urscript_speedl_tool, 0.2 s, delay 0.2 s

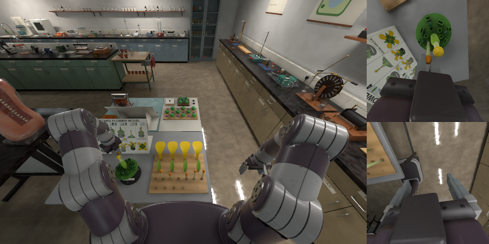R 374 674 292, 0 100 0, 100 0 0, 94. L -408 667 405, 0 100 0, -53 0 -85, 15. Base. Camera 903, 0 70 71, 100 0 0

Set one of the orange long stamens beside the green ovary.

speedl(in_tool([0.000, 0.000, 0.000, 0.00, 0.00, 0.00]), a=5) # right
rq_move(0) # right
speedl(in_tool([-0.001, -0.001, 0.024, -0.01, -0.01, 0.02]), a=5) # left
rq_move(241) # left
set_base([0.000, 0.000, 0.00])
